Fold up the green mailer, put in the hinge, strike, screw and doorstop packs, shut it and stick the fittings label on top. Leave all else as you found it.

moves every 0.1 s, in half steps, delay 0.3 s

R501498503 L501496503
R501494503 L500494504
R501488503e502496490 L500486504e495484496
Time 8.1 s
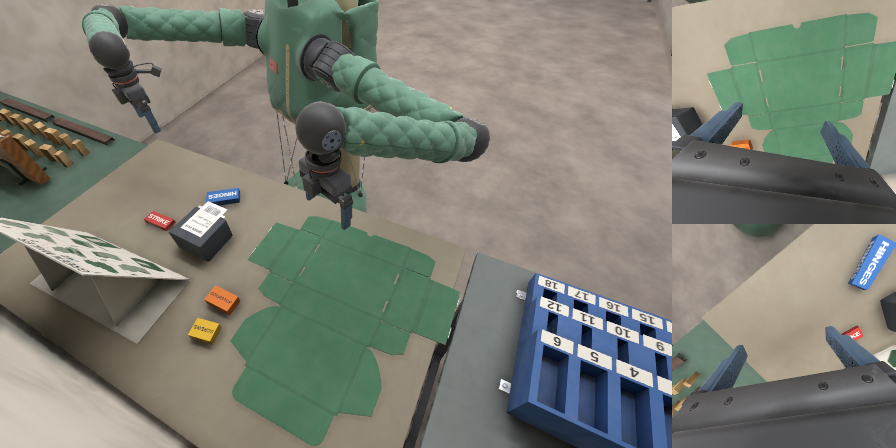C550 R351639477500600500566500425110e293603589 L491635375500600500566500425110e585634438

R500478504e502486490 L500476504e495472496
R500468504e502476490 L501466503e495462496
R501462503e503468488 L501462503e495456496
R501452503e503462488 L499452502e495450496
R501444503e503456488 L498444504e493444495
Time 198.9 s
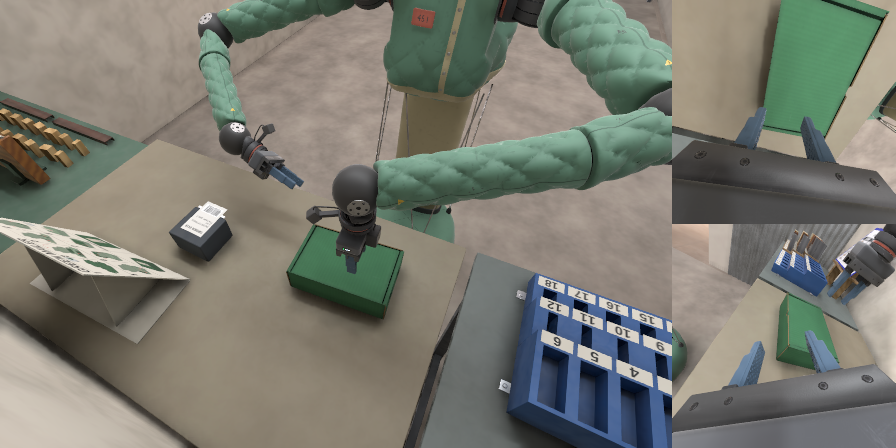C550 R469652415578536449479438424058e396605564 L505650352500600500539500592050e630572361

hold
hold
R499496502498502499500
R486496507488510497500e504506515
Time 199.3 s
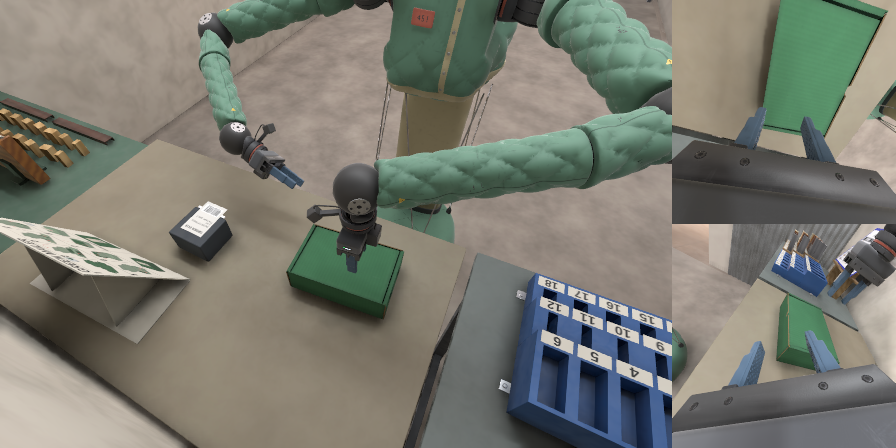C550 R470652415578536449479438424058e396606564 L506650352500600500539500592050e631572361

R470496513481520494500
R462498516477526497500
R461498516480528502500
R459500515485532509500
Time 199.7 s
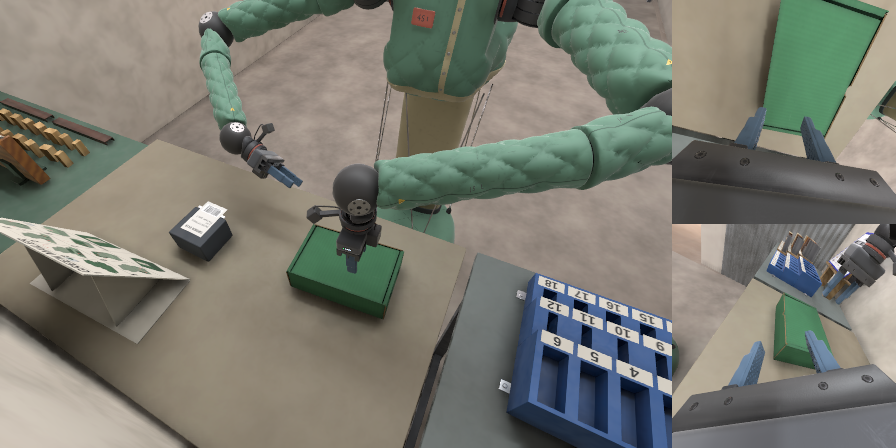C550 R467652416576532443474434429058e397605566 L506650352500600500539500592050e631572361

R459502513492532514500
R464502513495532515500
R461502514497532516500
R461504516496532518500
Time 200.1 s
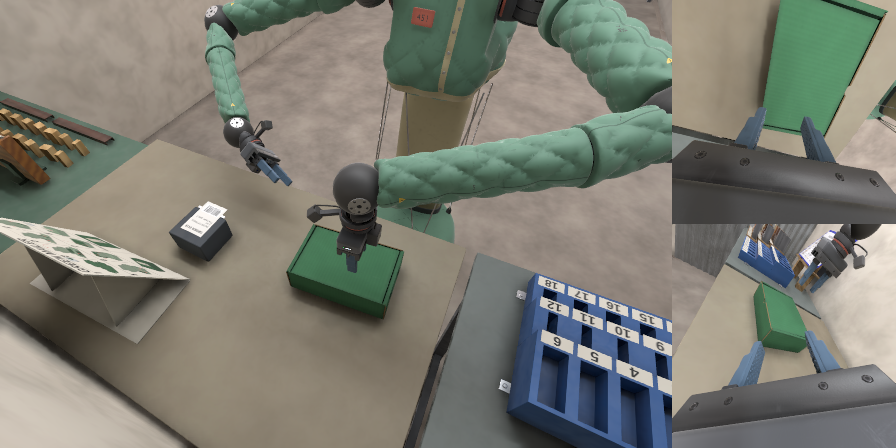C550 R458652419561525425463425445058e399605579 L506650352500600500539500592050e631572361

R461502516496532520500
R460502517498532519500
R460502517500532520500e490456493
R454502519501532522500
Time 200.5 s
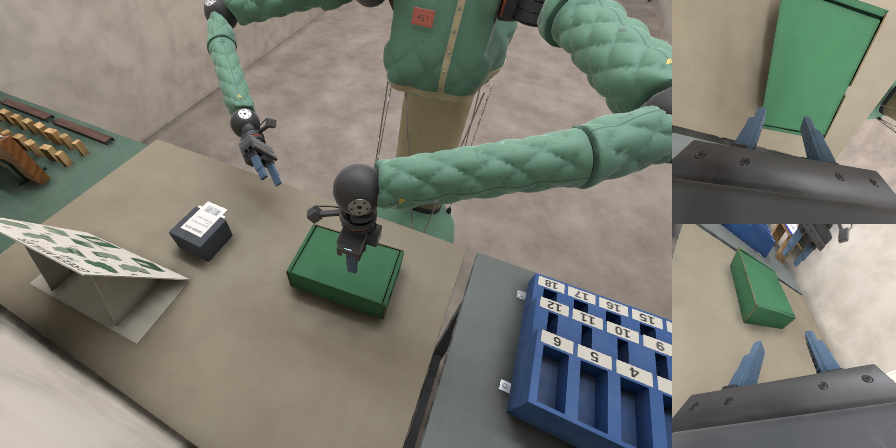C550 R448654422534530411462418458058e399596587 L506650352500600500539500592050e631572361

R456504520501530522500
R458502521502530520500
R458502521502530520500
R457504518504530521500
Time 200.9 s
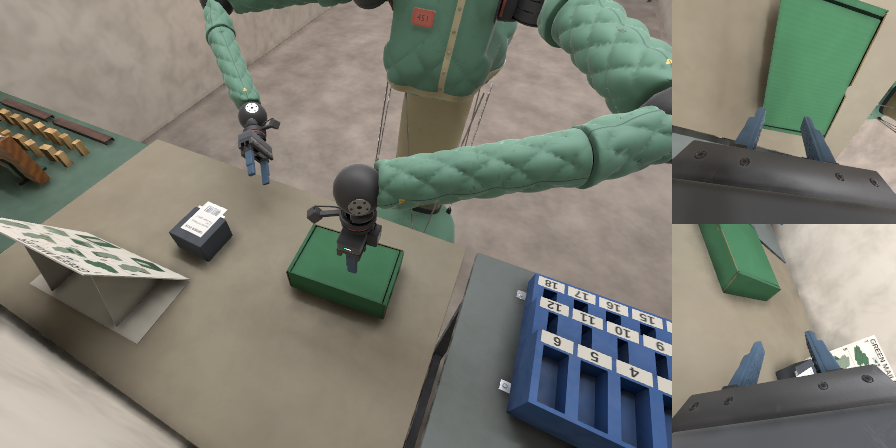C550 R438655426508533406466412466058e398587589 L506650352500600500539500592050e631572361

R458506517504528521500
R458506517503528523500
R456506516505530524500
R456508516506530522500
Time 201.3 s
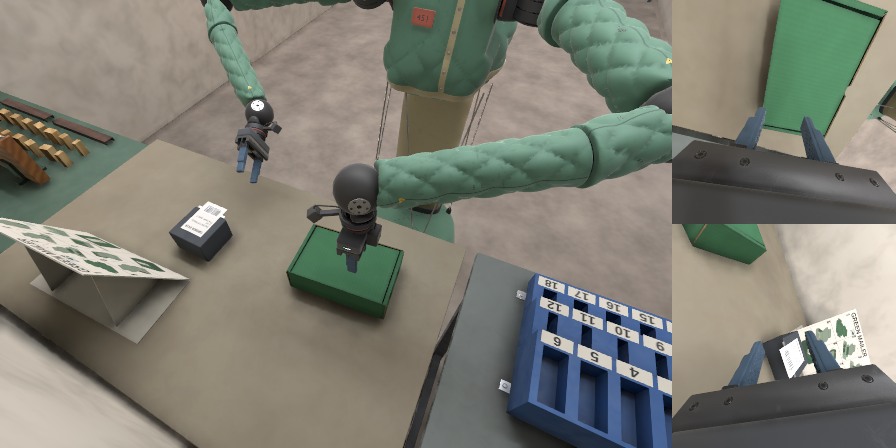C550 R428656430482535408473408471058e398586589 L506650352500600500539500592050e631572361

R456512511506526522500
R454534486503516514500
R454550460498506506500
R471538466
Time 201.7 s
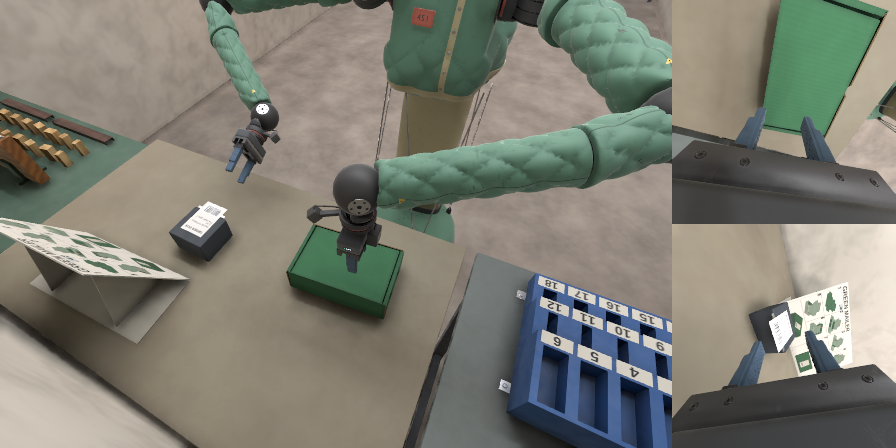C550 R418659433457533416483406472058e397590587 L506650352500600500539500592050e631572361

R492512488
hold
hold
hold
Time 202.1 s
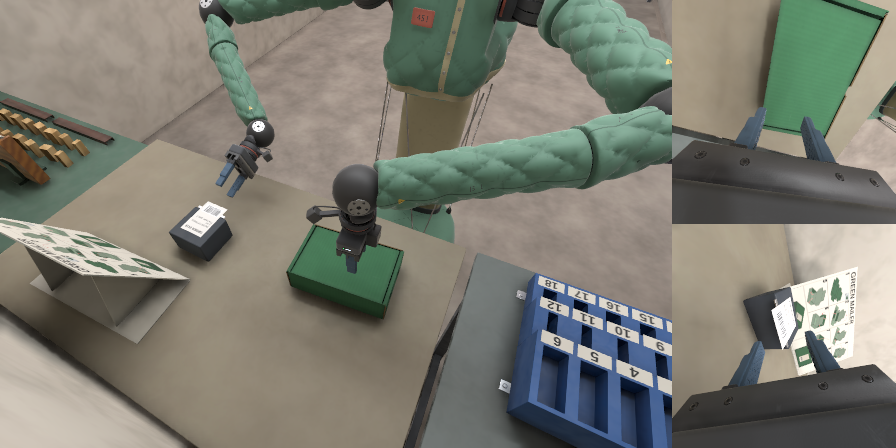C550 R411667427454531417485405473058e397595581 L505650352501600500539500592050e631572361

hold
hold
hold
hold
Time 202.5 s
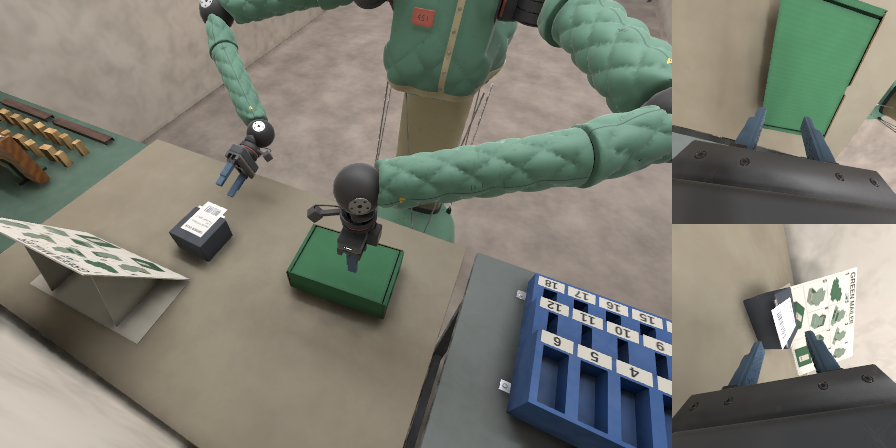C550 R411667427454531416485405473058e397595581 L506650352500600500539500592050e631572361

R487506475500500500472
R472516449500502500500
R470518443
R478514455
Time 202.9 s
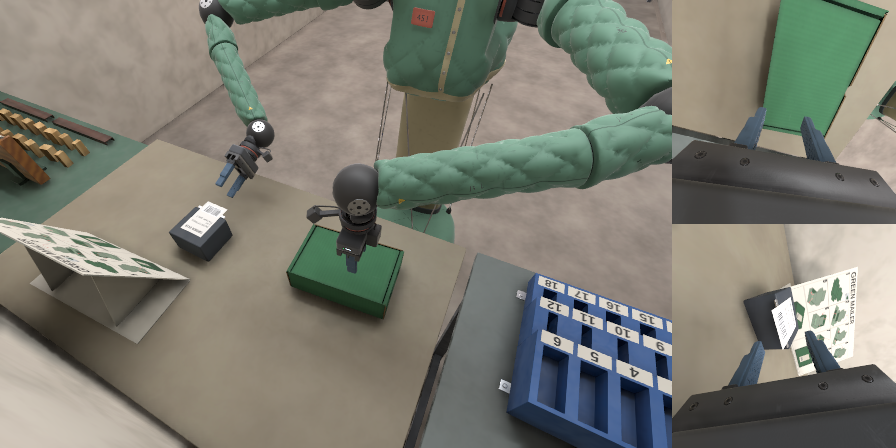C550 R410667425455531416485405473058e397596579 L506650352500600500539500592050e631572361

R489506476
hold
hold
hold
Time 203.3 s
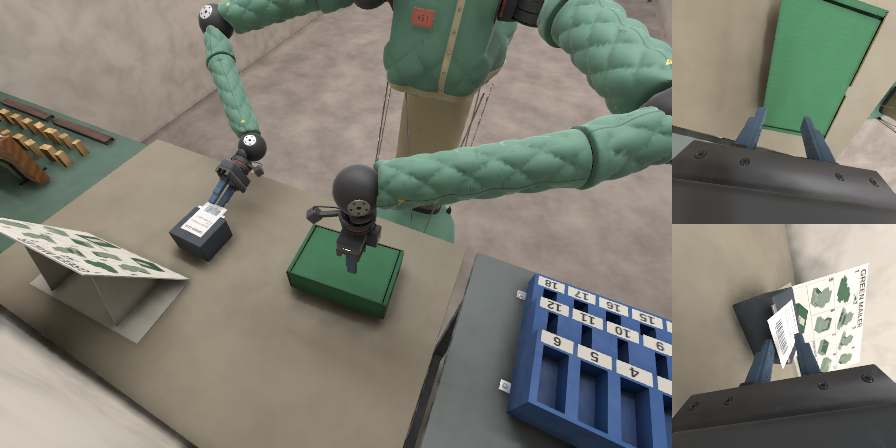C550 R405671416454531417484405473030e397601573 L506650352501600500539500592050e631572361

R502498501500500500470
hold
hold
hold
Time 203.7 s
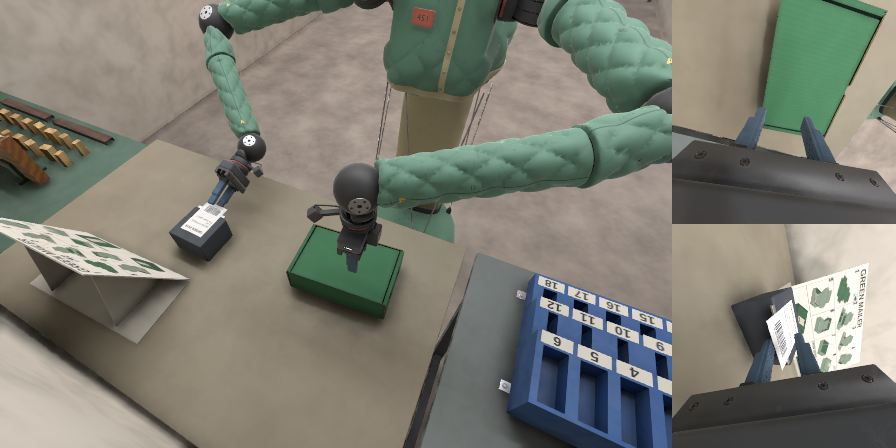C550 R405671416454531417485405473030e397602572 L506650352500600500539500592050e631572361

hold
hold
R503496503
R503484503
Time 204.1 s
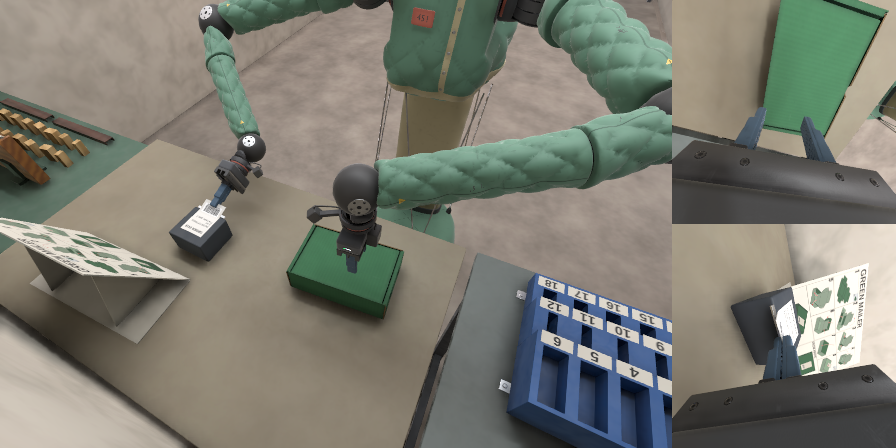C550 R404671415454531417485405473000e397602572 L506650352500600500539500592050e631572361

R503470503
R503454503e495482496
R504446502
R502440501
R502442501
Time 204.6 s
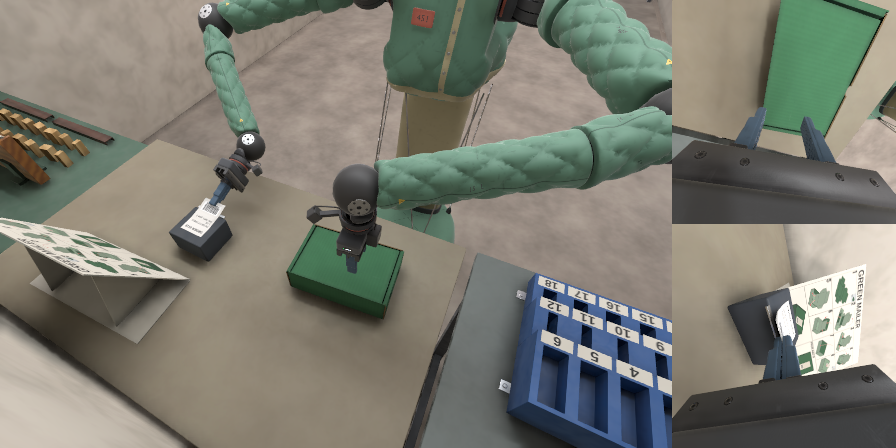C550 R404668416454531417484405473000e396599573 L506650352500600500539500592050e631572361

R503464499
R502484501
hold
hold
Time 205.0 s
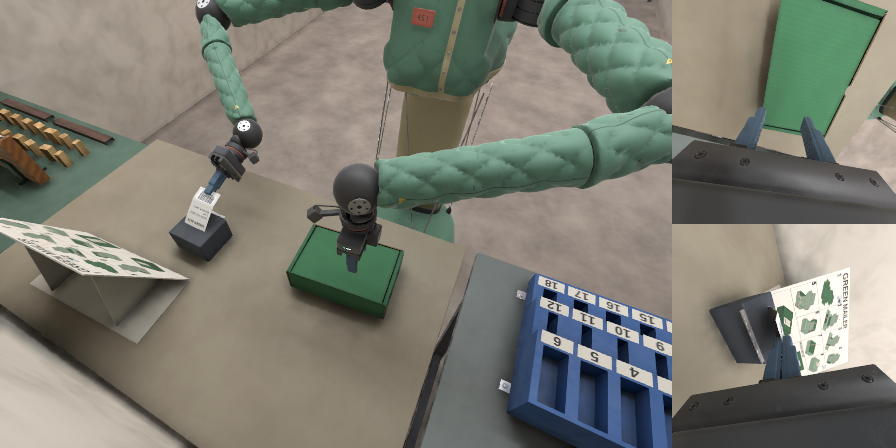C550 R405657416454531417484405473000e396595575 L506650352500600500539500592050e631572361

L504498502
hold
hold
hold
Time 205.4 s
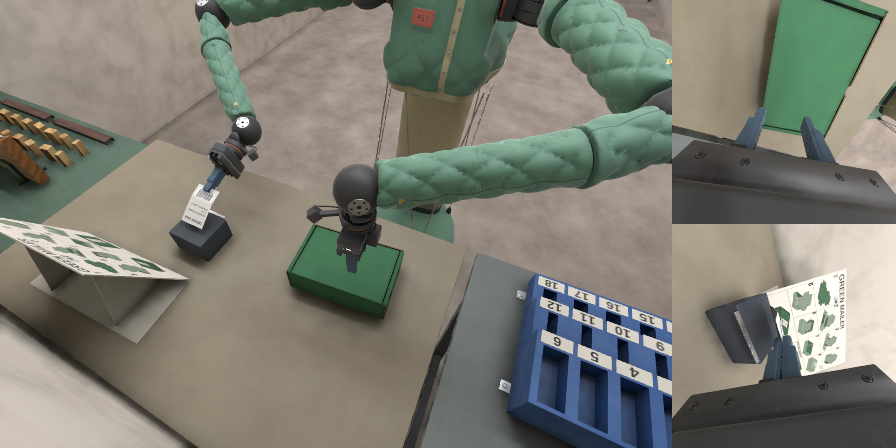C550 R404656416454531417484405473000e395594575 L506650352500600500539500592050e631572361

R545496482499498502500 L496502500500500500460
R587494461e495532430 L488506502500500500460
R605492454500496500500e496530415 L487510501499500502460
R602492455e495520411 L487510501499500502463
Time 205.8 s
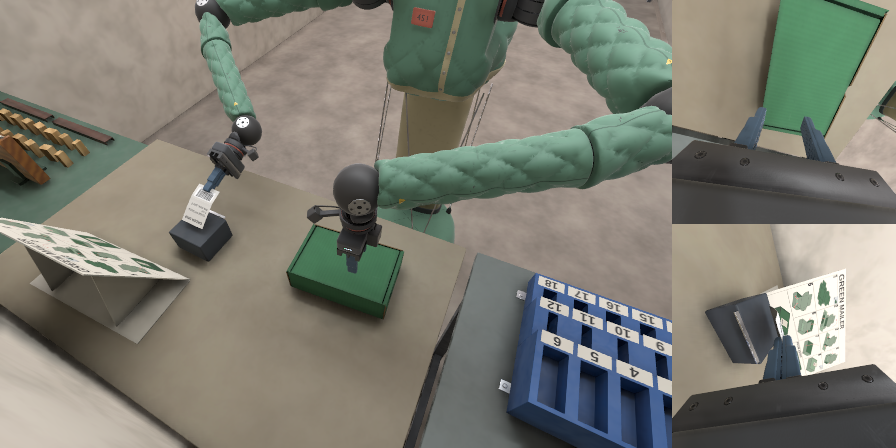C550 R404656416454531417484405473000e395594575 L506650352500600500539500592050e631572361

R606492457500496500500e498520403 L486508503
R606492457e499514397 L488506503
R601492459500498500500e504514397 L495502502
R604490456500496500500e510518393 L499498502
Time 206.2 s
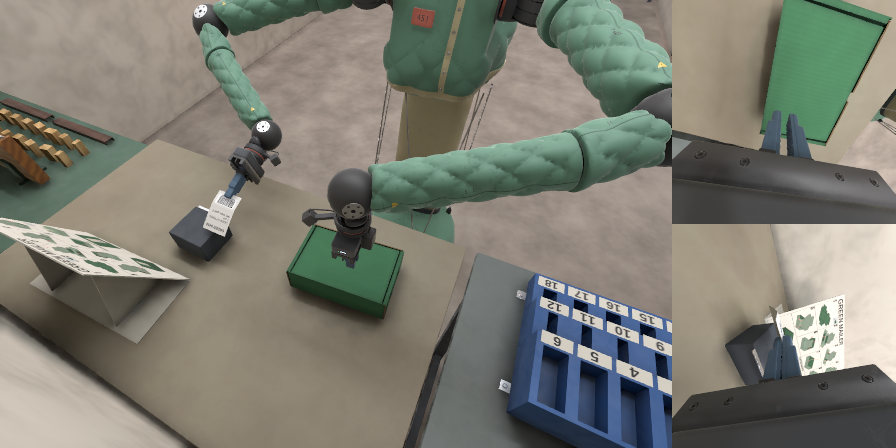C550 R424655407456531416485405473000e395599561 L503653352500600500539500592009e628573361

R604494456e514522393
R603494458500496500500e521522391
R602492457500496500500e524514390
R604494456e524492375
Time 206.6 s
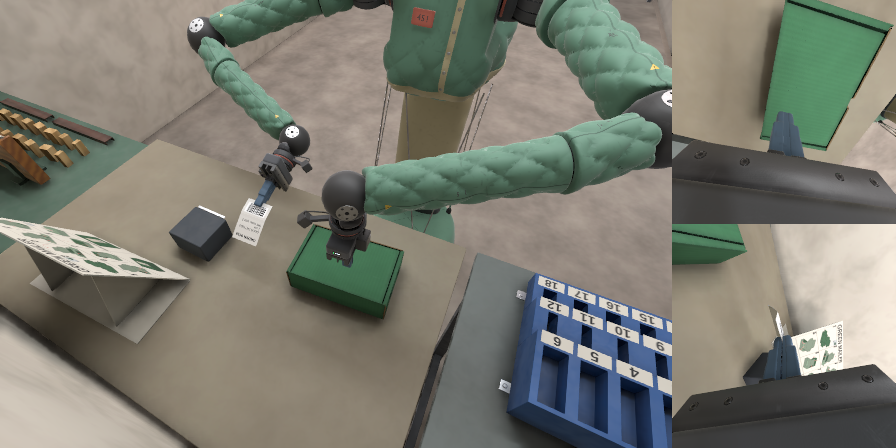C550 R446654397458531415486405473000e395602540 L500654352500600500539500592000e625574361

R607492455500496500500e530462356
R604492456e536444352
R602492457502498501500e545434352
R601492459502496501500e559436355
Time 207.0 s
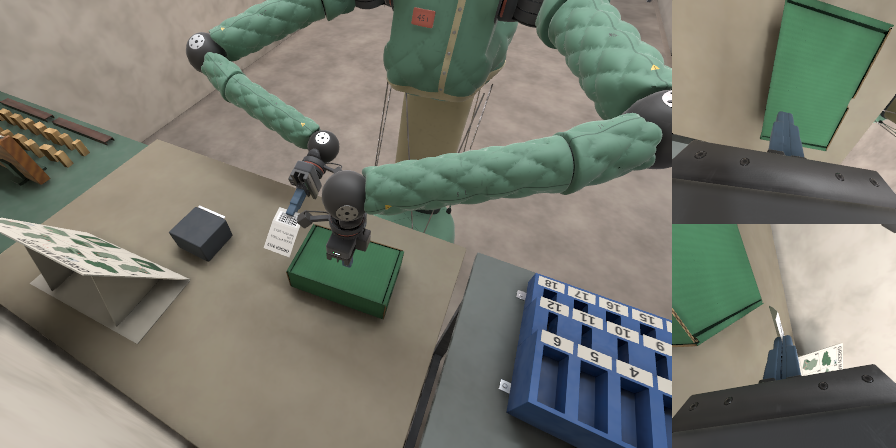C550 R471653387460531414487405472000e401601508 L501654352500600500539500592000e625574361

R605492459e567442361
R597494462501498498500e569460382 L502496501
R561494476e542482433
R520496494e516500479
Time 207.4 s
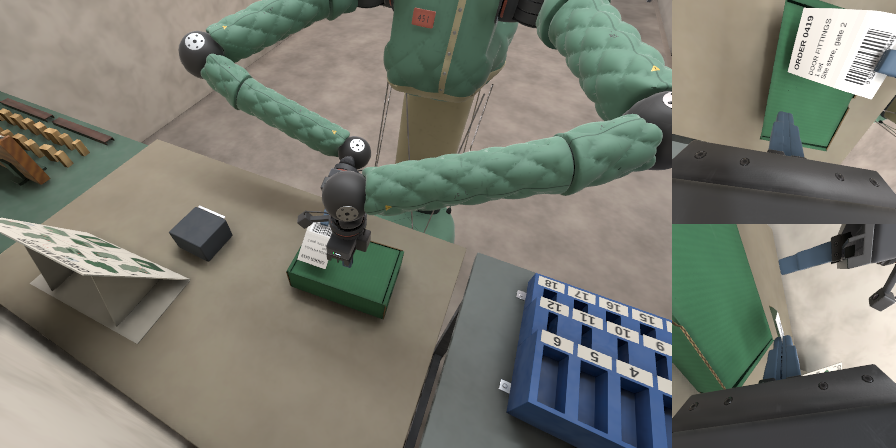C550 R490652378462531413488405472000e409590485 L501654352500600500539500592000e625574361

Re503504497
hold
hold
R502498501
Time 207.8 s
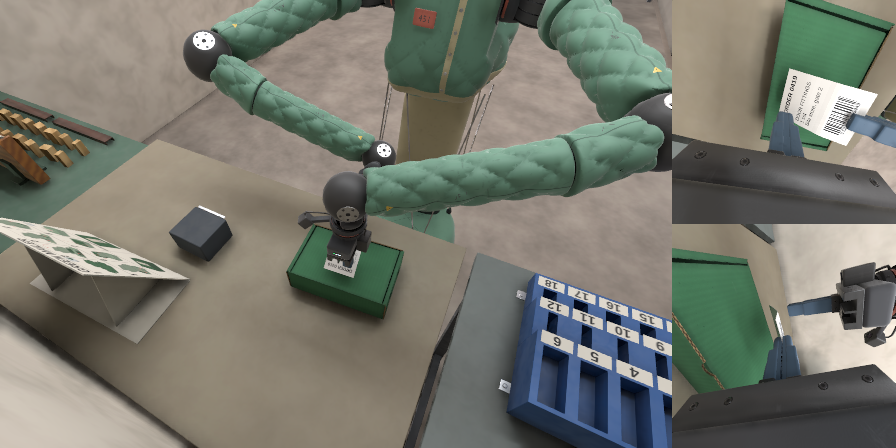C550 R503652372463531413488405471000e419585469 L501654352500600500539500592000e625574361

hold
hold
hold
hold
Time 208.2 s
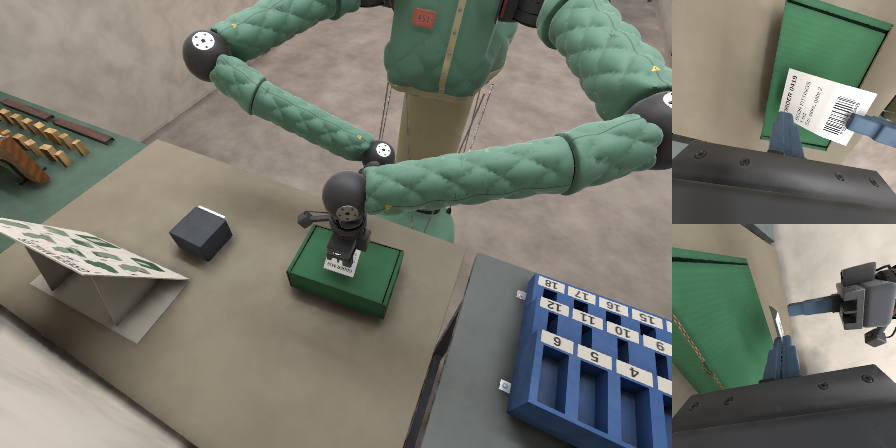C550 R503652372463531413487405471000e419585469 L501654352500600500539500592000e625574361

hold
R498498504 L499496502
hold
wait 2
R503528499 L491504511
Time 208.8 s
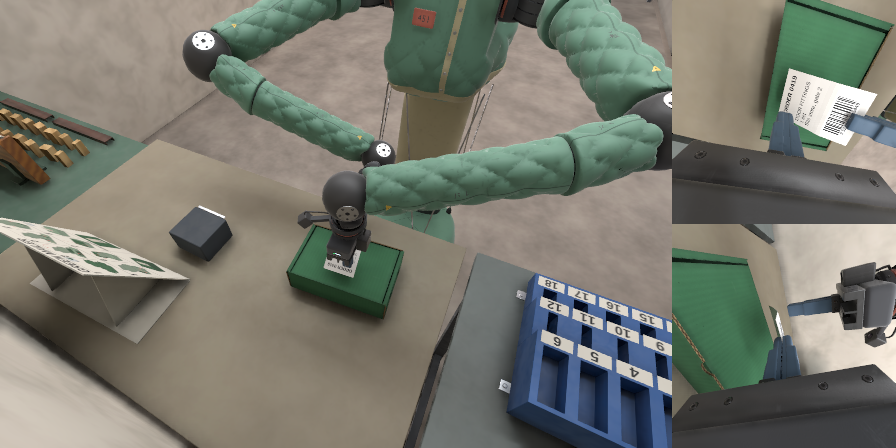C550 R503652373463531413487405471000e419585469 L501654352500600500539500592000e625574361

R503556497 L480512520
R505554504 L478522521
R506536511 L481526518e465516505
R505528513 L492530514e470520504
